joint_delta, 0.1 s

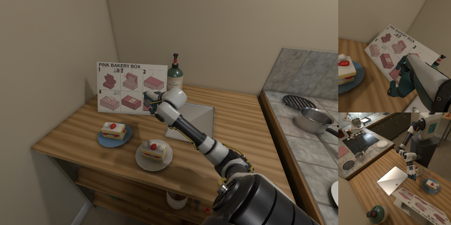R joints 14 44 114 26 -61 37, 553 -404 1006, 42 8 -90, 88 -26 39, 23, tips 16 21 106, 16 73 108, 6 44 74, -10 40 66, -22 39 60. Torso joints 335. Base. Head -45 37. Camera 74 -66 1446, 54 -55 -63, -70 -71 3

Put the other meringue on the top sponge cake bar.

R475521501449482626500t500500500i500500500m500500499r500500500l500500500 B500500500 E500500
